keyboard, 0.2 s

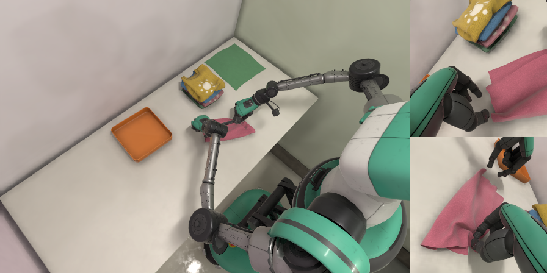R 267 977 609, 0 100 1, -95 0 -31, 0, tips 15 40 122, 17 54 124, 6 45 63, -10 43 56, -22 42 51. L 86 942 517, 1 100 -3, 42 -3 -91, 13, tips 15 -27 124, 15 -67 125, 6 -44 74, -10 -40 66, -21 -39 59. Base. Camera 992, 9 88 46, 100 -10 0

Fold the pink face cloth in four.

L> d4 f4 w8 e1
